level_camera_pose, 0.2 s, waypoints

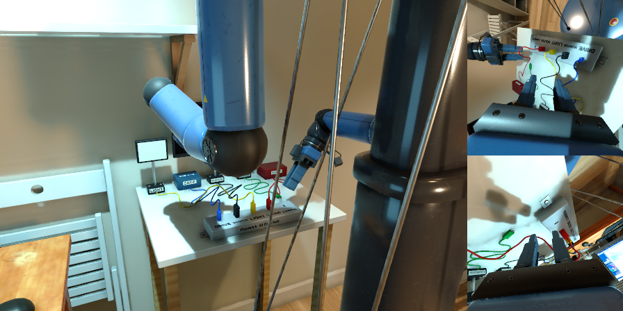R 167 390 863, -52 79 -32, 8 -33 -94, 30. L -42 278 781, 57 79 23, -73 61 -30, 36. Base. Camera 1225, 0 33 95, 100 0 0
R542598466448579468508467406030 L489570445557579523427561470036 B500500500

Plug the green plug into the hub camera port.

R538597472464587466484458411030
